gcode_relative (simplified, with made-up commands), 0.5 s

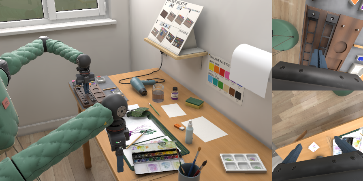R 608 -608 190, 0 0 -100, 0 100 0, 110. L 568 291 47, 0 0 -100, 99 16 0, 3. Base. Camera 483 -1450 857, 21 88 -43, 97 -24 -2

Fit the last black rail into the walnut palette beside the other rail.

T2 G91 G1 X0.1 Y-0.4 Z-8.1 A0.0 B0.0 C0.0 S0.1
